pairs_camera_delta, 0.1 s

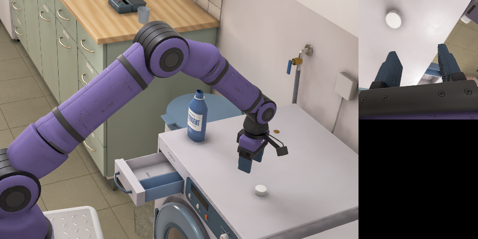R 211 126 1778, -7 84 53, -56 41 -72, 60. Camera 2035, 6 -84 -53

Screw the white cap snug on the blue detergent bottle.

position x=+30 y=+22 z=+41 rotation rx=+0.8 ry=-4.6 rz=-3.0
